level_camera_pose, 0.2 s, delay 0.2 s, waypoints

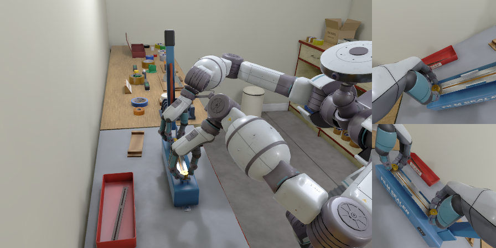R -28 599 1074, 1 100 0, -85 1 -53, 18, tips 22 40 153, 34 78 155, 9 79 155. L 14 600 845, 0 100 2, 92 -1 40, 20, tips 21 -38 154, 33 -82 155, 9 -77 155. Base. Camera 708, 1 45 89, 100 -3 0
R493650519501600500415501447018t500500500i500500500m500500500 L503650461500600502592499540020t500500500i500500500m500500500 B500500500

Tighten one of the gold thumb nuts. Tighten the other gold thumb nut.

R493650518501600500402501481000t502524491i498486495m500490495 L503650461500600501600500503000t503474491i498515497m500510495
